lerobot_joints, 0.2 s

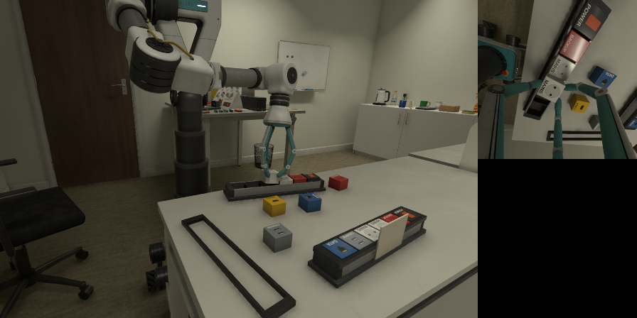R joints 58 0 -100 106 51 -101 120, 366 151 72, 15 -15 -98, 97 -18 18, 43, tips 0 -43 199, 18 11 200, -16 11 200. Torso joints 428. Camera 964 -264 337, -85 43 -29, 44 90 2
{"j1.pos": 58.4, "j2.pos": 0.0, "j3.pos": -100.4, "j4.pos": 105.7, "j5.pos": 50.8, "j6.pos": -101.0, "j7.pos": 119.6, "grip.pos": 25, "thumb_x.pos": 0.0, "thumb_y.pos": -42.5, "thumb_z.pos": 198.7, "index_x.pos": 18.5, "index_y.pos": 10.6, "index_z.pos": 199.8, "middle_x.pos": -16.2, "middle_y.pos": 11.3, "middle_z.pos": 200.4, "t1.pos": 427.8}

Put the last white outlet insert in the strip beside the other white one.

{"j1.pos": 58.0, "j2.pos": 0.7, "j3.pos": -98.2, "j4.pos": 104.0, "j5.pos": 53.7, "j6.pos": -99.1, "j7.pos": 116.5, "grip.pos": 16, "thumb_x.pos": 0.0, "thumb_y.pos": -34.0, "thumb_z.pos": 197.2, "index_x.pos": 16.9, "index_y.pos": 4.1, "index_z.pos": 198.7, "middle_x.pos": -15.2, "middle_y.pos": 6.2, "middle_z.pos": 199.8, "t1.pos": 427.8}
